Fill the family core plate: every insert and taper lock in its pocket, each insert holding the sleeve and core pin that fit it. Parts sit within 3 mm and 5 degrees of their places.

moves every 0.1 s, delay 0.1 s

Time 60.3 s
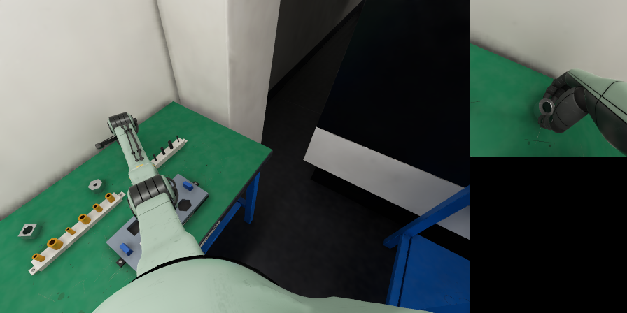C551 R383681409500600500443500582039t520527649i531585650m508585650r486548574e450620314

R512470488r500501497
R516475484500501500500
R521482479500502500500t502523494r500501497
R525487475499502500500
R528491472499502499500
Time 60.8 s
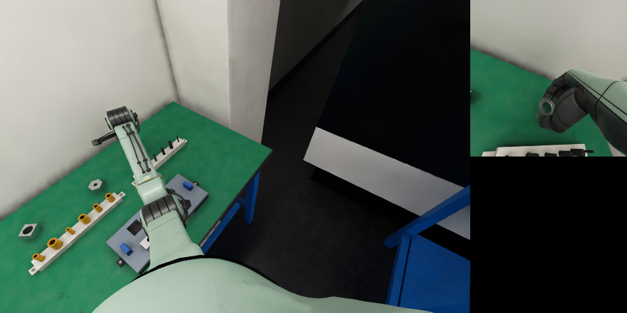C551 R392668401499600501445499584039t520527649i531585650m508585650r486550569e455632307

R532495468499503499500r500502498
R535499464499503499500
R537500463499503499500
R539500462498504500500
R539500462498504500500
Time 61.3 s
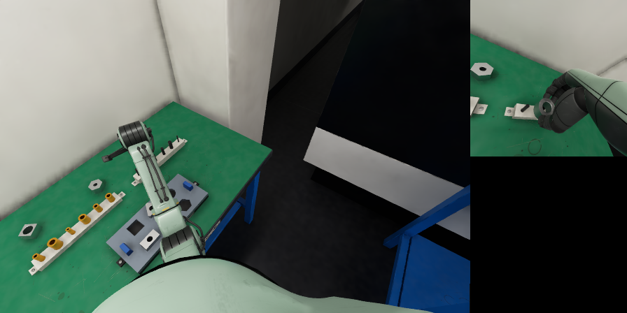C551 R411666382499600502450498587039t520527649i531585650m508585650r486552567e466648293

R539500461499503499500
R539501461499503499500
R537504463498503499500
R533508467498503499500
R527512474499502499500
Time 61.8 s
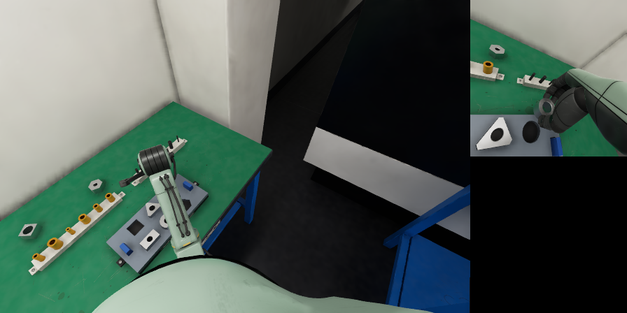C551 R431668361499600501456499590039t520527649i531585650m508585650r486552567e479660275

R517514483499501499500
R508511491
R503505497
hold
hold
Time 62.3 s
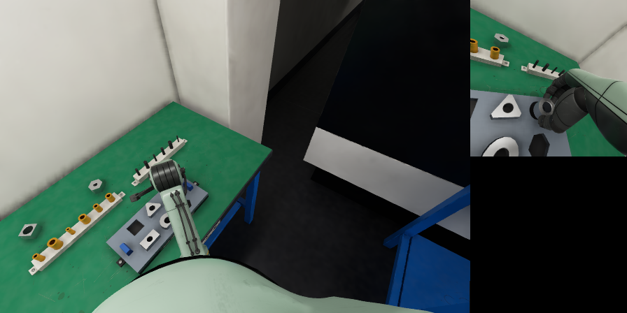C551 R438673355500600500457500590039t520527649i531585650m508585650r486552567e485664264

R500499500
R499500500
R497502500
R497504500
R497504500
R498504500
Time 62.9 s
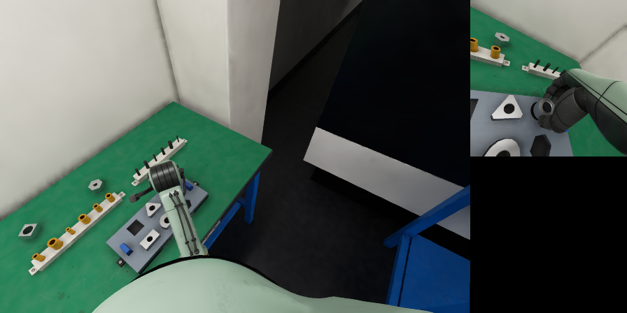C551 R437675355500600500457500590039t520527649i531585650m508585650r486552567e485664264

R499503500
R499502500
hold
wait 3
R500500500
R500501500
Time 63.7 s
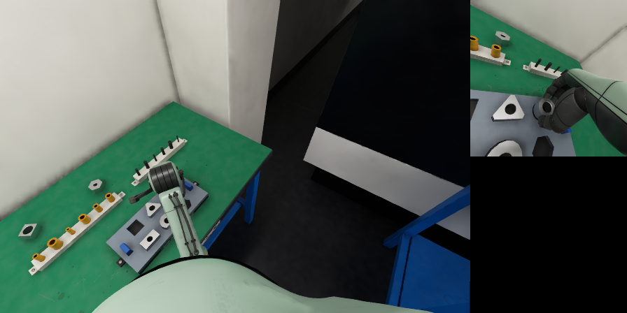C551 R436676355500600500457500590039t520527649i531585650m508585650r486552567e485664263

R500502499
R500503499
R500504500
R501505500
R501506500
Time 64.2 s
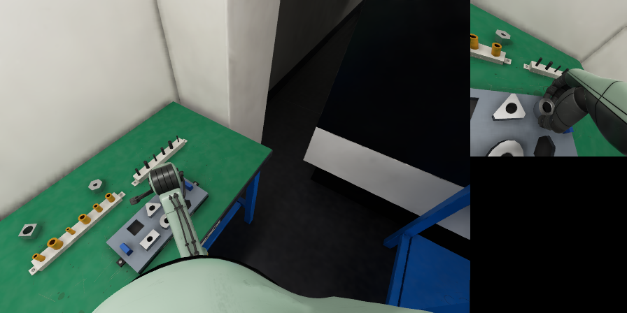C551 R436678355500600500457500590039t520527649i531585650m508585650r486552567e485664262

R500504500
hold
hold
R500500499t502517496i499491498m499491497
Rt501506499i500497499m500497499
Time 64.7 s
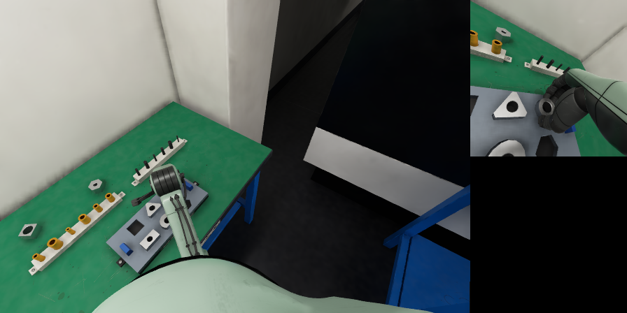C551 R436680355500600500457500590039t520527649i531585650m508585650r486552567e486664261

R500500500t500499500i500501500m500501500
hold
Ri500501500m500501500
R500498500t499500500i500501500m500501500
R500491500t500498500i500503500m500503500
R499484500t500494500i500506500m500507500r500498503
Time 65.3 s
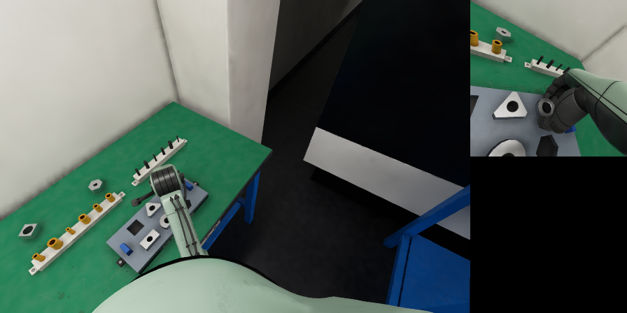C551 R436680355500600500457500590044t520524649i531588650m508587650r486552567e486664261

R492484497500498499500t500493500r500497507
R483487494500495499500t500496500i499503500m500504500r500497509
R469491491500491500500t500499500r500498508
R458495488499488500500r500500505
R452498486499486500500r500500503
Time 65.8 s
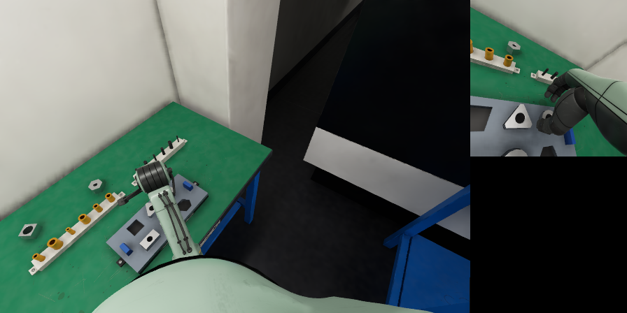C551 R426673352501600500448500586056t520518649i531593650m508594650r487548577e482663265

R450499485500485500500r500500502
R450500485500485501500
R451501484500485501500
R451501485500485501500
R450500485500485501500
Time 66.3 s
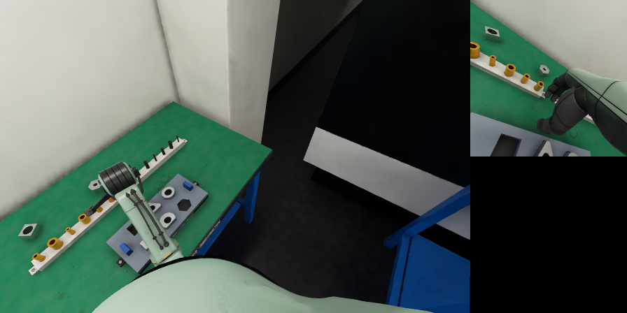C551 R399673343501600500426501568055t520519649i530593650m508594650r487548580e472660270

R450500485500485501500
R450501485500485501500
R450501486500486501500
R451500486499486501500
R451500485499485502500
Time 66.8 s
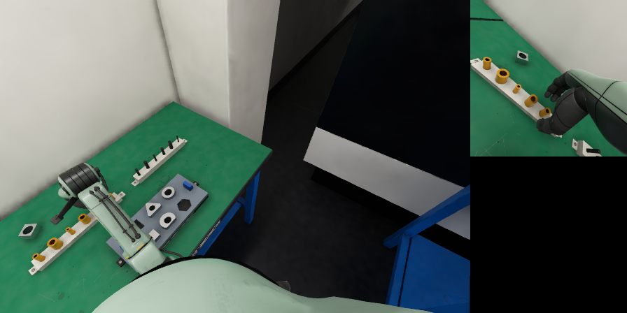C551 R371673335502600500410501544055t520519649i530593650m508594650r487548580e458654275

R450501485500485502500
R450501486500485501500
R451500486500485501500
R451500485500486502500
R451501485500486502500
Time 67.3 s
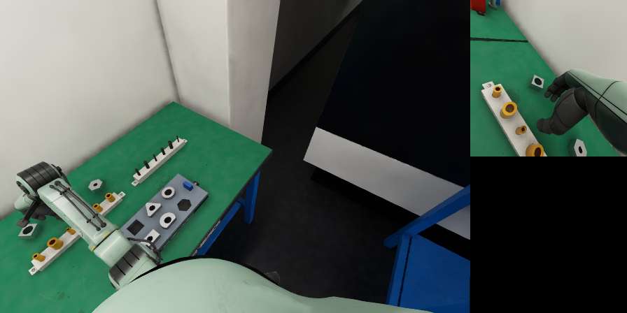C551 R343673327502600500401502517055t520519649i530593650m508594650r487548580e442643280

R455503487500487501500
R461505489500488501500
R472508492500492502500
R483508496501495502500
R493505499
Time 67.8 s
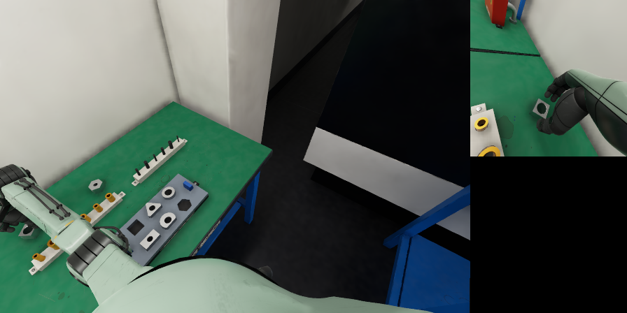C551 R323676320501600500400501496055t520519649i530593650m508594650r487548580e426628283

R499501500500500501500
hold
R500500501
hold
R500501501t500502500i500498500m500498500
R500505501t500503500i500499500
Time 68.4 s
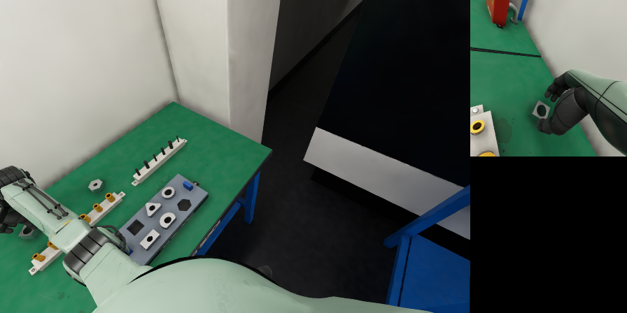C551 R321677320500600500400500494055t520519649i530593650m508594650r487548580e425626283

R499508500t500509499i500496500m500495499r500500498
R499511500t500502500i500498500m500498500r500500501
R499513500t500506499i500496499m500496499r500500499
R500512500t500497500i501500500m500501500r500500501
R500509500t500498500i500501500
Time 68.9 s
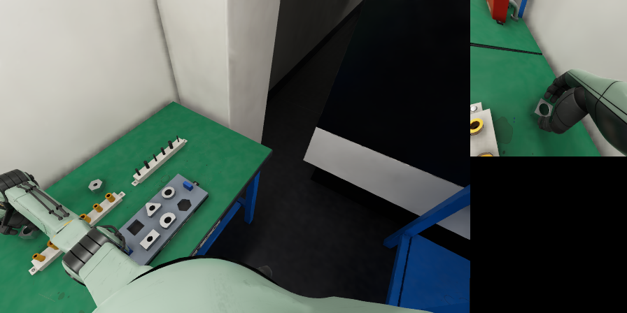C551 R321682320500600500400500494046t520524648i530589650m508589650r487548579e425626283

hold
R500501500
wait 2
Rt500501500i500499500m500499500
Rt500505500i500496500m500496500
hold
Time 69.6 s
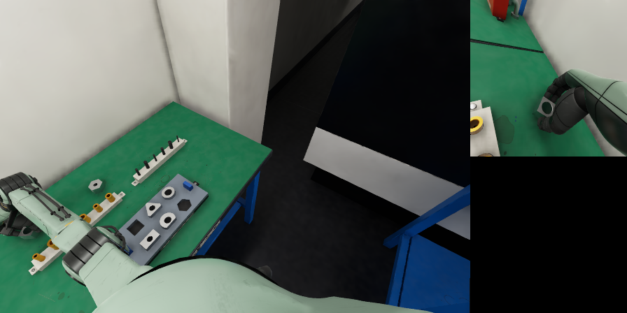C551 R321685320500600500400500495047t520523648i530590650m508590650r487548580e425626283

Ri500496500m500496500
Rt500498500i500496500m500496500
Rt500498500i500496500m500496500
Rt500501500i501500500m501500500
Rt501510499i500497499m500497499r500500498
Rt501519496i499494498m500494497r500500496
Rt502523495i499490498m499490497
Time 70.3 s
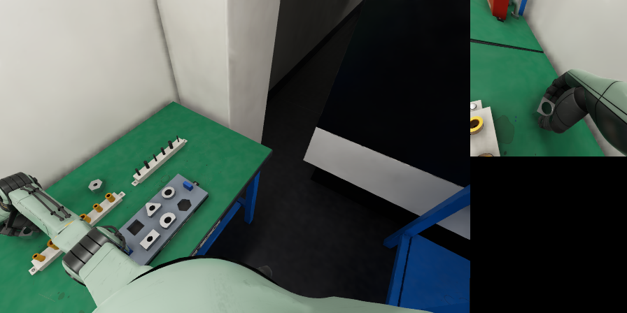C551 R321685320500600500400500495038t520527649i531584650m508584650r487548579e425626283

R500498500i499490498r500500496
R501490500t501521495i499489498m500489497r500500497
R504481500500501500500r500500497
R513476500500503500500r500501497
R522475500500504500500r500501497
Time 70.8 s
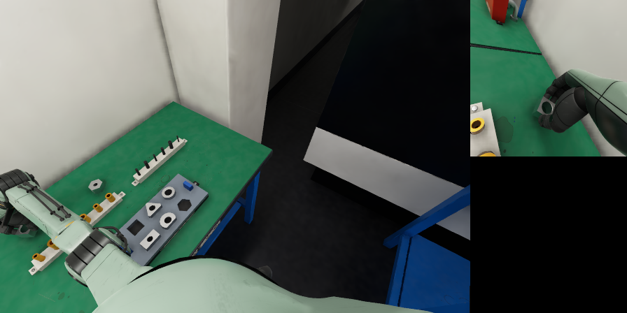C551 R322679320500600500400500496036t519528648i531584650m509584649r487548573e426627283

R527477501500505500500
R534484502500507500500r500501497
R540491502499508499500
R546496501499509499500
R551498501500511499500r500502499
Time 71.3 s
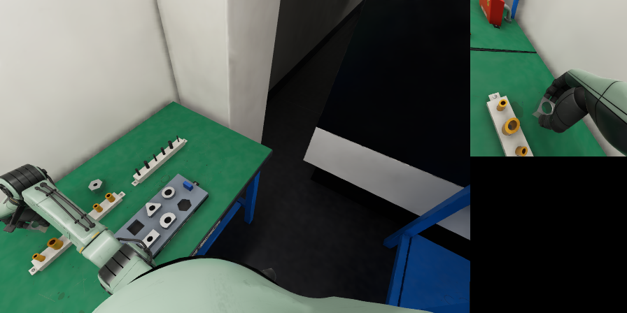C551 R340670321499600500400499508036t519528648i531584650m509584649r486550569e438640279

R553500501500511499500
R554500501499511499500
R554500501499511499500
R554500502500511498500
R553500502500511498500
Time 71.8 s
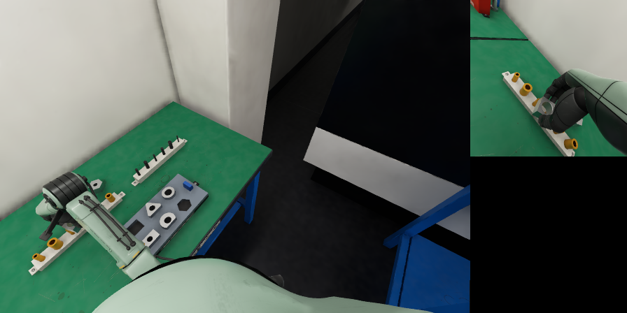C551 R370670321499600500404498529036t519528648i531584650m509584649r486552568e457655271

R553500501499511499500
R554500502499511499500
R554501502500511498500
R551502501500510498500
R546503501499509499500
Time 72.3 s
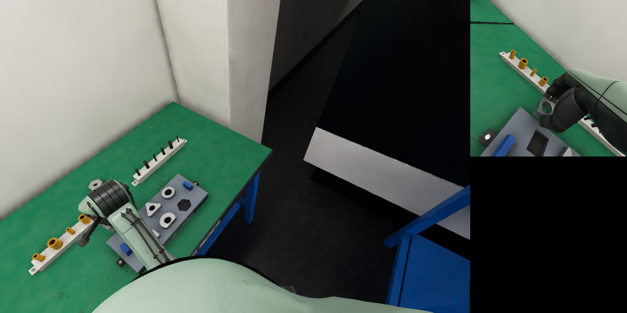C551 R399671322499600501413499549036t519528648i531584650m509584649r486552568e475663262

R535504501499508499500
R524506501500505499500
R513505501500502499500
R504502501500501499500
R500500500
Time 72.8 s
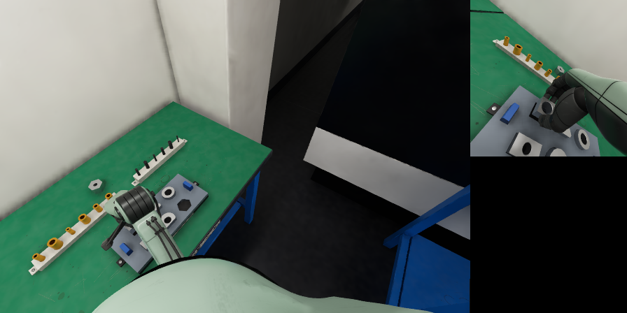C551 R413673322499600500418499557036t519528648i531584650m509584649r486552568e485665254

hold
hold
R501502500
R501505501499501500500
R500507501
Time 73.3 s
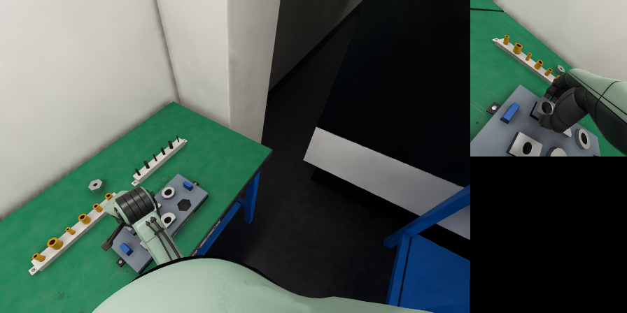C551 R413674322500600500418500558036t519528648i531584650m509584649r486552568e485665254

R500506500500501500500
R500504500t503522495m499489497
hold
R500499500
hold
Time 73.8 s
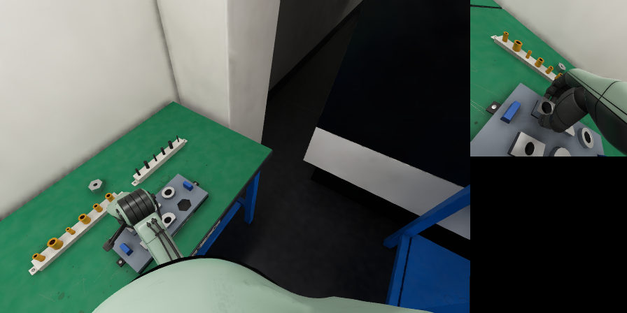C551 R413676323500600499419500559036t520528649i531584650m508584650r486552568e486666253

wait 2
R500500500
R500501500
R500502500
R500503500t501521494
R501503500
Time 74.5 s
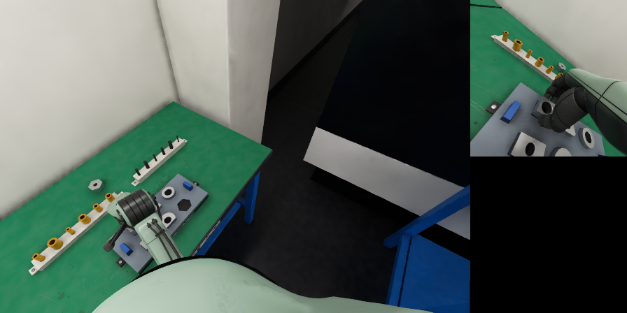C551 R413677323500600499419500559036t520528649i531584650m508584650r486552568e486666253

R501505500
R500507500
R500505500
hold
hold
